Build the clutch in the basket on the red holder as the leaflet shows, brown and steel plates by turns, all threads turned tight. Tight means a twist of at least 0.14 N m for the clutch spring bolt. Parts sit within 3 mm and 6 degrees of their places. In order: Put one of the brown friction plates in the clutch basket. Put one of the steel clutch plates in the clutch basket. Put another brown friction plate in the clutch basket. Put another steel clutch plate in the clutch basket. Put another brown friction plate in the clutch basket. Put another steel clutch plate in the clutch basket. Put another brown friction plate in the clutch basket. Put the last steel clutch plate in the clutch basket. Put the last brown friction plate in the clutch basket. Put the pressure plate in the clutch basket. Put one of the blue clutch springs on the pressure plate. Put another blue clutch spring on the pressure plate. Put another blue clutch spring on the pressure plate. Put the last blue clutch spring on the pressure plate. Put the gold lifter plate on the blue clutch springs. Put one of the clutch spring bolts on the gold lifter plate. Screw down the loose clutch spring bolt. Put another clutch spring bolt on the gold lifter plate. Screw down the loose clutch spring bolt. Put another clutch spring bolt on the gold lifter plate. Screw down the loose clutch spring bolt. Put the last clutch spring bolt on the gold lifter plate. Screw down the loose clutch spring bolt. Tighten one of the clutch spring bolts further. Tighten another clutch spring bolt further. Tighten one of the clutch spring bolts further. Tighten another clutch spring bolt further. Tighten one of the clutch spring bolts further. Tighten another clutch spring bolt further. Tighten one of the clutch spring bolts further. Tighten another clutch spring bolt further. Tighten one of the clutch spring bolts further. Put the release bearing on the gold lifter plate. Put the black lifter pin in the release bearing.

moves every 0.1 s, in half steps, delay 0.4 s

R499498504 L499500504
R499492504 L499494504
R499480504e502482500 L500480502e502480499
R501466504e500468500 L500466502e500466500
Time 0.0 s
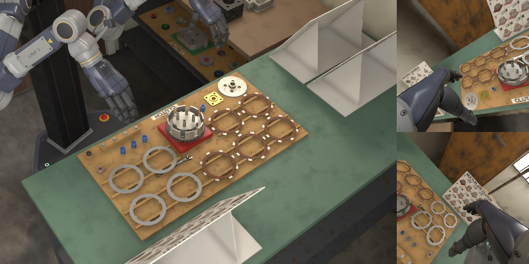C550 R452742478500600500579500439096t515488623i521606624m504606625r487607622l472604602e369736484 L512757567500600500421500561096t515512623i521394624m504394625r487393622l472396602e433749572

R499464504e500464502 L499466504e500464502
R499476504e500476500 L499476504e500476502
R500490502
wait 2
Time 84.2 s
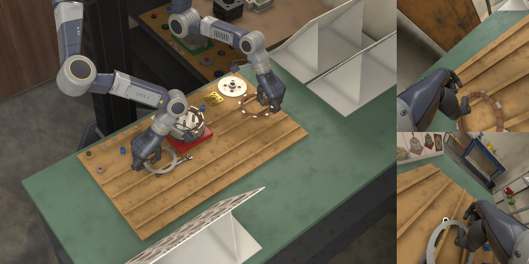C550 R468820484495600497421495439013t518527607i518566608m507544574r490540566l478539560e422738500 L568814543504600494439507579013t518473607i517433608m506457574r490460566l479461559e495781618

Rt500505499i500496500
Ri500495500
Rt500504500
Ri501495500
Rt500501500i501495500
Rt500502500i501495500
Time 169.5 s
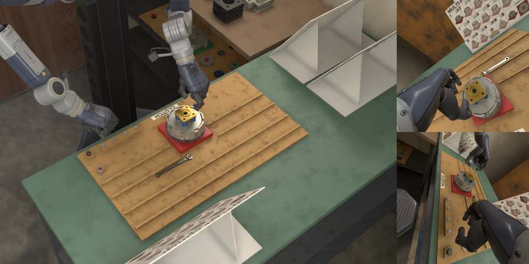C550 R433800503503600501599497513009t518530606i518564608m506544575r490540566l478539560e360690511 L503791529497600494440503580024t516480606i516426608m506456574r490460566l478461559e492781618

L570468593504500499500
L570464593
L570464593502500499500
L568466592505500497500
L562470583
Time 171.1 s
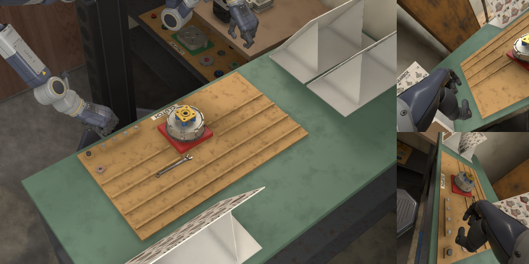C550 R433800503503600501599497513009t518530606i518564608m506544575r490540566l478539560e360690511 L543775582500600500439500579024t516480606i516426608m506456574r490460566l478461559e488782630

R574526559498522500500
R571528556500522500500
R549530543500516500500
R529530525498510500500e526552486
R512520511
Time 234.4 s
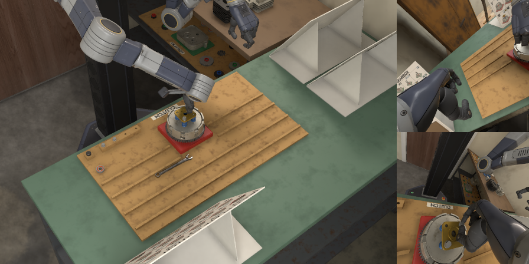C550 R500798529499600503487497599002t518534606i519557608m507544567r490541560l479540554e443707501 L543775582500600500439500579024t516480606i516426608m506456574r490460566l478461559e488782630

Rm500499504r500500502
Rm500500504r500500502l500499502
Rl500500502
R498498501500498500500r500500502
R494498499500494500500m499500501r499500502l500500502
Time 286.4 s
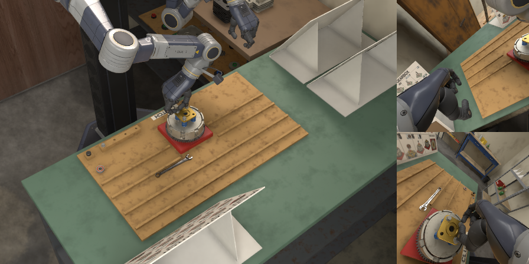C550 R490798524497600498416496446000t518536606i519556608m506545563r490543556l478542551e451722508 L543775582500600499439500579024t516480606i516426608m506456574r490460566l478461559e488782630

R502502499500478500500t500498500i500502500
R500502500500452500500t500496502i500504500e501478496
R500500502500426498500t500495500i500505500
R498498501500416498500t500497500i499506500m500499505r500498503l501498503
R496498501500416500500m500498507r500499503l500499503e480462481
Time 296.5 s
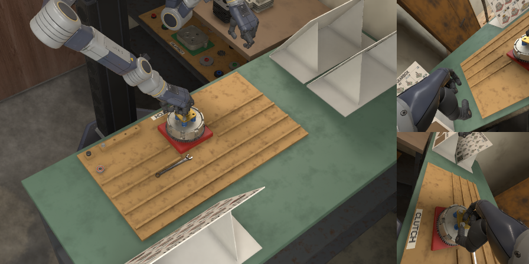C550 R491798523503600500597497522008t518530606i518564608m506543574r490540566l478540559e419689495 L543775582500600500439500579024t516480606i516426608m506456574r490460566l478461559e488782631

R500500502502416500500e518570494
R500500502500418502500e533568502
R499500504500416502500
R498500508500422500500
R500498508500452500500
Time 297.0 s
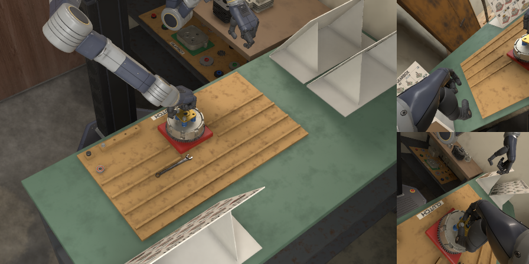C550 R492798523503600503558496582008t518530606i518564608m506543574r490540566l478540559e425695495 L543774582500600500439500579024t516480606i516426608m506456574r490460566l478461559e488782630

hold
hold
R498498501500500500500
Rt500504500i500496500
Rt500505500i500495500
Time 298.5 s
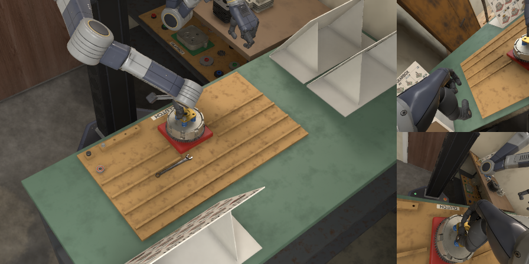C550 R492798524500600504490496599002t518532606i519555608m506543574r490540566l478540559e436706498 L543775582500600499439500579024t516480606i516426608m506456574r490460566l478461559e488782630

R496500499500568498500m500500497l500500498
R496500499500568500500m500500497r500500497l500500498
R496500499500570500500m500500497l500500498
R496500499500570500500i502490495m500500497r500501497l500501498
R496500501500568500500
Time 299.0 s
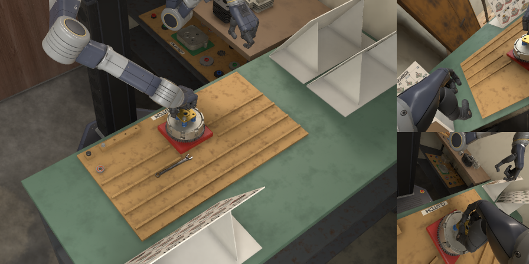C550 R492798523501600503550497587000t518535606i520556608m507543570r490540562l479540555e421701494 L543775582500600500439500579024t516480606i516426608m506456574r490460566l478461559e488782630

R495500503500568500500m500501498l500501498
R495500503500570500500
R497500505500570500500i499491494m500501498r500501499l500501499
R497500503500568500500e542494512
R497500503498568500500e523522499
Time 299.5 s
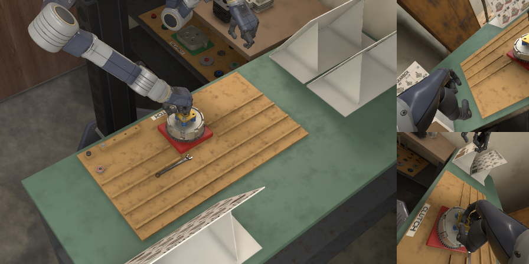C550 R492798522503600502592497538000t518535606i521555608m507543565r490541558l478540552e417691494 L543775582500600500439500579024t516480606i516426608m506456574r490460566l478461559e488782630

R497500503498568501500t501507497r500502499e509548490
R497502503500568502500e500570484
R495502503502570500500e497584485
R497502505500570500500
R497502505500568502500
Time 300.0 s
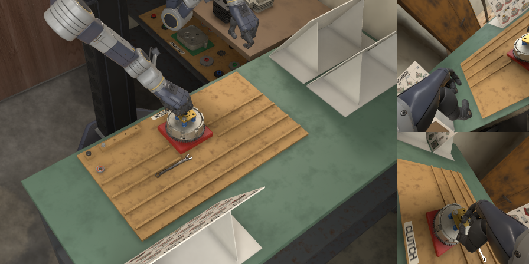C550 R492798522504600499596496473000t518535606i519555609m507545563r490541556l478542551e426687497 L543775582500600500439500579024t516480606i516426608m506456574r490460566l478461559e488782630

R497502505500568502500
R499502506500568500500e545550517
R499502506500568500500
R499502506500570500500e544542523
R499502506500570500500e545528525
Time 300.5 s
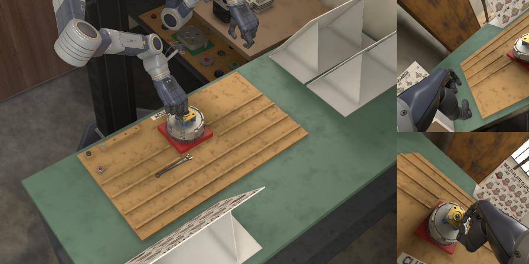C550 R491798522503600497564496423000t518535606i519555608m507545563r490543556l478542551e430706496 L543775582500600500439500579024t516480606i516426608m506456574r490460566l478461559e488782631

R501502506500568500500
R501502506500568500500e531534524
R501502504502568500500
R501502504502568500500e523530522
R501502504500570500500
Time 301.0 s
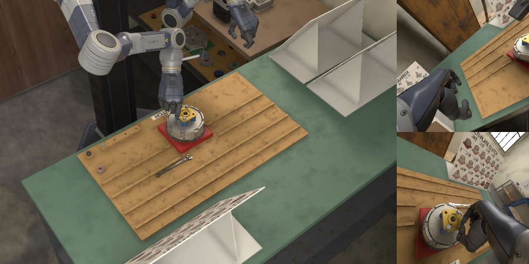C550 R490798522500600496496496400000t518535606i519555608m507545563r490543556l478542551e442717501 L543775582500600500439500579024t516480606i516426608m506456574r490460566l478461559e488782630

R501502504500570500500e521504515
R501502502500564498500e528480513
R501500502499538498500
R501500502500512500500
Ri502490493
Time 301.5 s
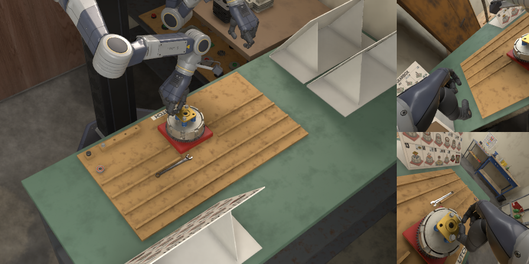C550 R490798523497600498436496424000t518535606i519555608m507545563r490543556l478542551e448726507 L543775582500600500439500579024t516480606i516426608m506456574r490460566l478461559e488782630

hold
Rt501505498i502493495e504494501
Rt500502499i500497498
R500500500499496498500t500499500i500501500e504484499
R500500500500488498500t499497500i499502500e510474500
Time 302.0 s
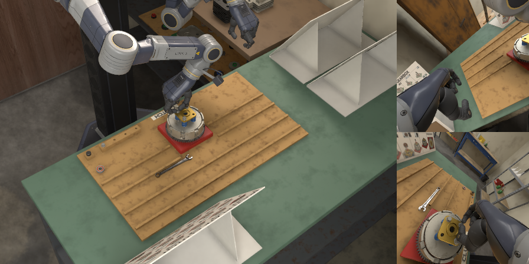C550 R490798523496600498415496447000t518535606i519555608m507545563r490543556l478542551e451724509 L543775582500600500439500579024t516480606i516426608m506456574r490460566l478461559e488782630

R500500500500476500500t500495501i500504500
R500500500500452500500t500495501i499504500
R498500500500428500500t500497500i499507500m500499505r500498504l500498504e494470490
R496498501500418500500t500499500i500505500m500498507r500499504l500499503
R496498499500416500500i500503500m500499509r500498507l501498505
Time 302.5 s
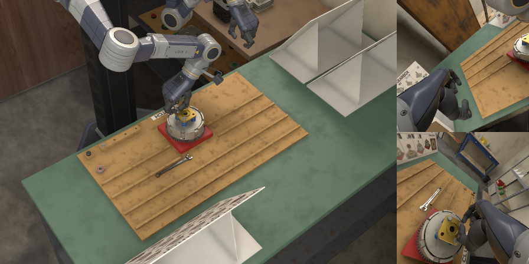C550 R490798523497600498418497443002t518534606i519556608m507545563r490543556l478542551e452720508 L543775582500600500439500579024t516480606i516426608m506456574r490460566l478461559e488782630

R499498498500416500500t500501500m500500506r500499504l501500503
R499498498500416500500m500501504r499500503l500500503
R498500500500418498500r500500502l500500502e464460479
R498500500500418498500r500500502
R498498500500416500500r500500502l500500501
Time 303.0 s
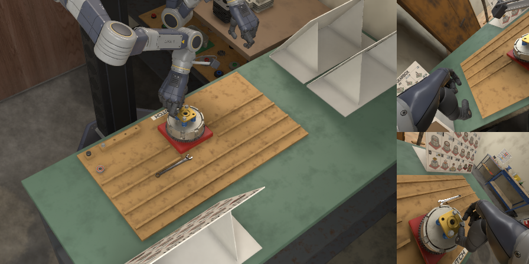C550 R491798523499600497469497405009t518530606i518564608m507543570r490541561l478540555e449713505 L543775582500600499439500579024t516480606i516426608m506456574r490460566l478461559e488782630

R498498501500416500500m500500501r500500502l500500501e423482469
R500498500500416498500r500499501e401498466
R500500500500418498500e398502471
R500498498500418498500l501500501
R502498499500416498500
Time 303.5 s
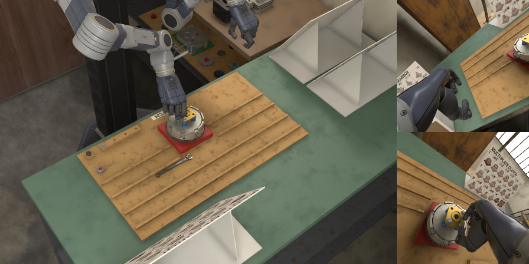C550 R491798523501600497548497412009t518530606i518564608m507544574r490541565l478540558e438702499 L543775582500600499439500579024t516480606i516426608m506456574r490460566l478461559e488782630

R502498499500416498500
R502498499502418499500
R504498499502418499500
R504498499502416500500
R502498500500416500500e535492508
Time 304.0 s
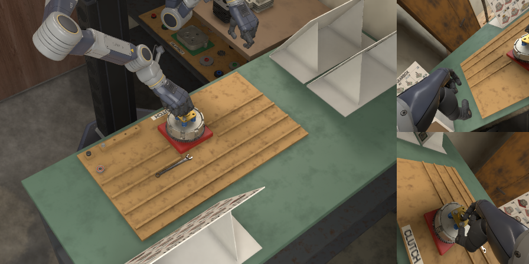C550 R491798523503600498597497474008t518531606i518564608m507544574r490540566l479540559e417697493 L543775582500600500439500579024t516480606i516426608m506456574r490460566l478461559e488782631

R503498503500418498500e523522499
R501498502502418500500e516544494
R501498502501416502500e516562492
R500500502500416502500e526568496
R497500503500416500500e540564504
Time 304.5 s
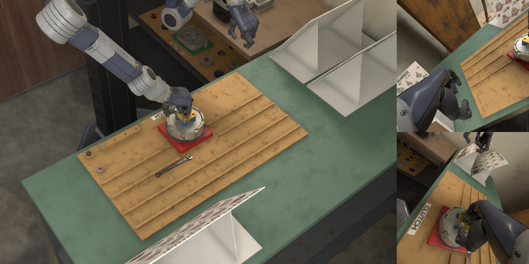C550 R492798523503600501585497553008t518531606i518564608m507544574r490540566l479540560e422688496 L543775582500600500439500579024t516480606i516426608m506456574r490460566l478461559e488782631

R499500506500416500500
R499498506500422502500
R499498506500452502500
hold
R497498503
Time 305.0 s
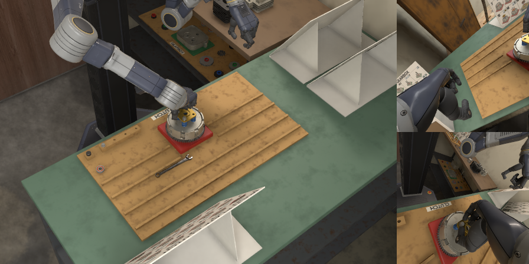C550 R492798523502600503529497596008t518531606i518564608m507544574r490540566l479540560e428702495 L543775582500600500439500579024t516480606i516426608m506456574r490460566l478461559e488782630

hold
Rt500504500i500495499
hold
Rt500504500i501495500
R500500502500502500500i501495500
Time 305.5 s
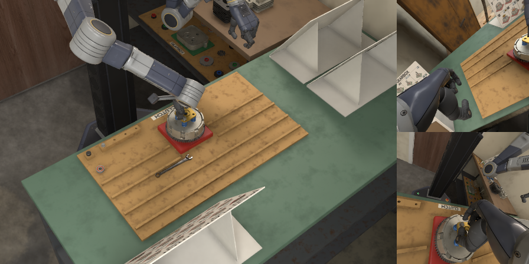C550 R492798524499600503484497599008t518531606i518564608m507544574r490540566l479540560e437705498 L543775582500600499439500579024t516480606i516426608m506456574r490460566l478461559e488782630

Rt499500500i501495500
R498498501500508500500t499496500i500495500
R500498502500516500500t500499500i499500500
R500500500500536500500t500503499i500497498m500500499r500500499l500500499
R499500498500558498500m500500497r500500497l500500498
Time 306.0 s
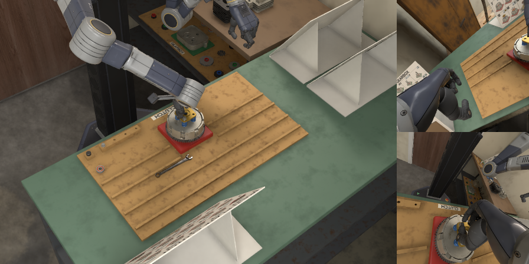C550 R492798524499600503484497599002t518534606i518559608m507544574r490540566l479540560e437705498 L543775582500600500439500579024t516480606i516426608m506456574r490460566l478461559e488782630

R497498497500568498500t501504498i501496498l500500497
R497500497500570500500m500500497r500500497
R496500499500568500500t501504498i501495497m500500497r500501498l500500498
R496500499500568500500t501505498i501494497m500500497r500501498l500501498
R496500499500570500500m500500497r500501498l500501498
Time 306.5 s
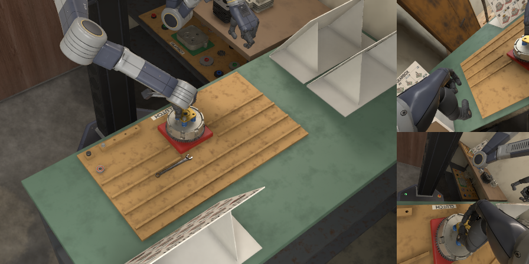C550 R492798524500600503506497600000t517534606i519555608m507544574r490540565l479540559e430704496 L543775582500600499439500579024t516480606i516426608m506456574r490460566l478461559e488782630

R496500501500570500500t501506497i501493496m500500497r500501497l500501498
R496500501500568500500
R496500501500568500500t501507497i502492495m500500497r500501498l500500498
R495500503500570500500
R495500503500570500500t501508497i502491495m500501498r499501498l500501498
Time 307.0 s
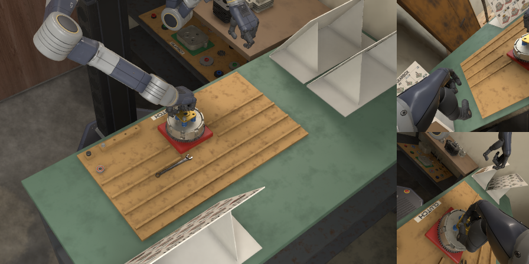C550 R492798523502600502571497570000t517535606i519556608m507544568r490541561l478541555e417697493 L543775582500600500439500579024t516480606i516426608m506456574r490460566l478461559e488782630

R497500505500568500500
R497500505500568500500e539498509
R497500505500568500500e519526498
R497500505500568502500e507550489
R497502505500568502500e501574486
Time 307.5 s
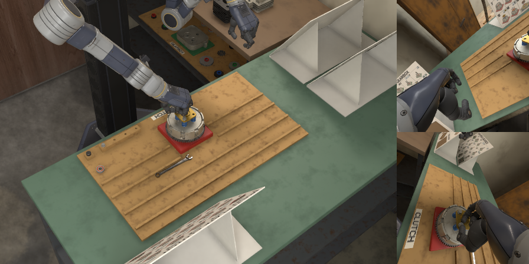C550 R492798522504600501599496511000t518535606i520556608m507544564r490542558l478541552e421687496 L543775582500600500439500579024t516480606i516426608m506456574r490460566l478461559e488782630

R497502505500568502500e507582489
R497502505500568502500i501491494m500500499r500501499
R499502506500568502500e547556511
R499502506500570500500
R501502506500570500500e553548521
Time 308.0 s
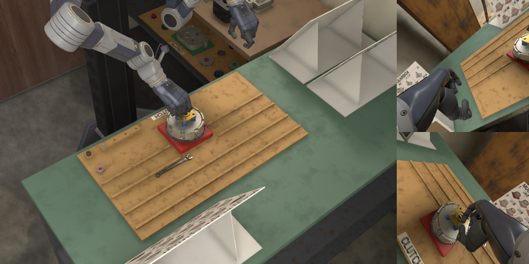C550 R491798522504600498585496448000t518535607i520555609m507545564r489542557l478542551e425695495 L543775582500600500439500579024t516480606i516426608m506456574r490460566l478461559e488782630

R501502506500568500500
R501502506500568500500e542544522
R501502506500568500500e545528525
R503502505500570500500
R503502505500570500500e531534524
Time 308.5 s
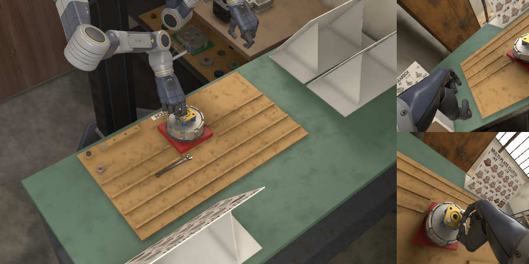C550 R490798522501600497535497406000t518535607i520555608m507545563r490543556l478542551e435711498 L543775582500600500439500579024t516480606i516426608m506456574r490460566l478461559e488782630

R503500505502568500500
R503502505502568500500
R503502505500570500500e522522520
R501502502500570500500e527498517
R501502502500564500500e522484511
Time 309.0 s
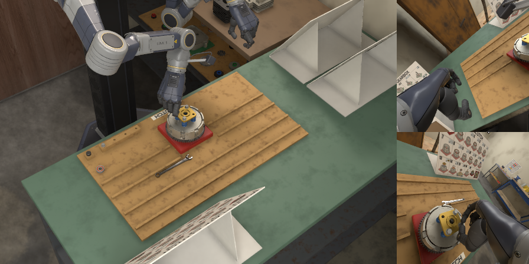C550 R490798523499600496470496405000t518535607i520555608m507545563r490543556l478542551e445720504 L543775582500600500439500579024t516480606i516426608m506456574r490460566l478461559e488782630

R501500502500540500500
hold
hold
hold
Rt501506497i500493495
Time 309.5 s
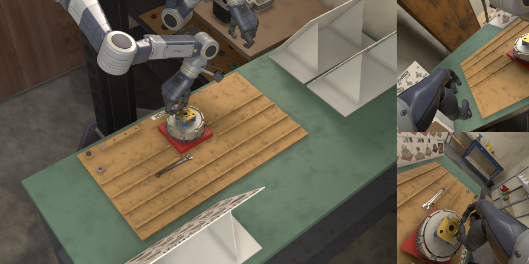C550 R490798523497600498419496442000t518535606i520555608m507545563r490543556l478542551e451723508 L543775582500600499439500579024t516480606i516426608m506456574r490460566l478461559e488782630

R500500500500498500500t501502499i500498499
R500500500500490500500t500499500i500501500
R500500500500476500500t500497500i500502500
R500500500500450500500t500496500i500504500e498478493
R500500502500428500500t500495501i500505500
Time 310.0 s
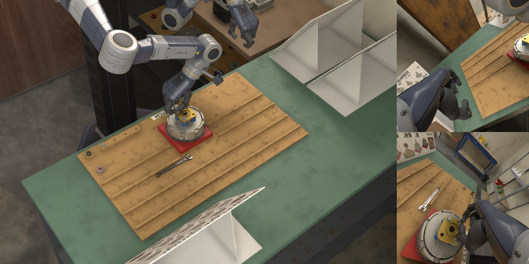C550 R490798523497600498416496447000t518535606i520555608m507545563r490543556l478542551e451723508 L543775582500600500439500579024t516480606i516426608m506456574r490460566l478461559e488782630

R498500501500418500500t500497500i499506500m500499505r500498503l501498503e487466485
R496500499500416500500m500498507r500499503l500499503
R496498499500416498500i499502500m500499507r500498506l500499504e476456480
R498498500500416498500i499501499m499500506r500499504
R498498500500418500500e464454477
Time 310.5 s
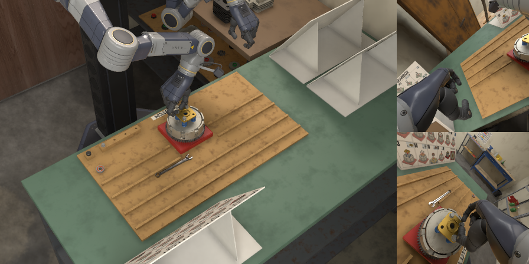C550 R491798523498600497440496420006t518531607i520559608m507545563r490543556l478542551e451719507 L543775582500600500439500579024t516480606i516426608m506456574r490460566l478461559e488782630

R498498500500418500500m500500503r500500502l501500502
R498500500500416500500r500500502
R498500500500416500500r500500502e423478469
R498498500500418498500r500500502l500500501e407494469
R499498498500418498500e399498474
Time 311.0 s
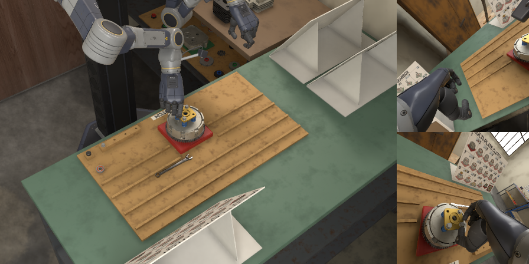C550 R491798523500600497517497402009t518530606i518564608m506543573r490541562l478540556e443707501 L543775582500600500439500579024t516480606i516426608m506456574r490460566l478461559e488782631

R500498498500416498500l500499501
R502498499500416498500
R504498499502416499500
R504498499502418500500l501500501
R504498499500418498500
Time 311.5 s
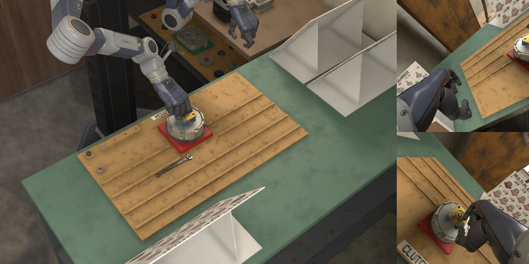C550 R491798523502600498583497444009t518530606i518564607m507543574r490541565l478540558e423702494 L543775582500600499439500579024t516480606i516426608m506456574r490460566l478461559e488782630

R504498501502416499500e525480508
R502498500502416500500
R500498500500418500500
R501498504502418500500e521536497
R502498507502416500500e514562491
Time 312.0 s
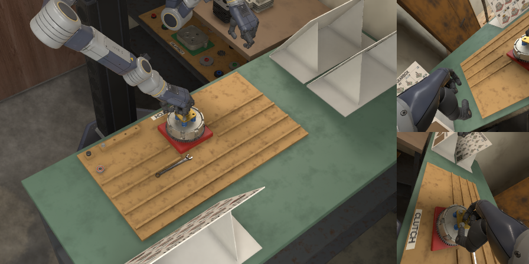C550 R492798523503600500598497522009t518530606i518564607m507543574r490541566l479539559e418689495 L543775582500600500439500579024t516480606i516426608m506456574r490460566l478461559e488782630

R500500502500416500500e522568495
R498500501500416502500e540556505
R499498506500416502500
R500498508500422500500e557538518
R501498506500452500500e534530512 Le500496500
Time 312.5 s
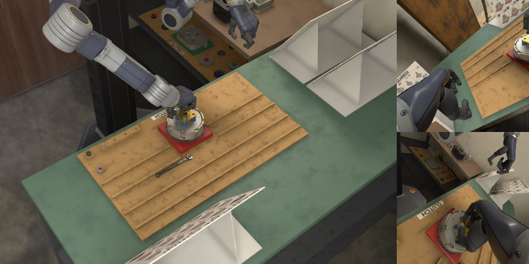C550 R492798523502600503551496586009t518530606i518564607m507543574r490541566l479539560e425695495 L543775582500600500439500579024t516480606i516426608m506456574r490460566l478461559e488782631

hold
hold
R497500503
hold
hold
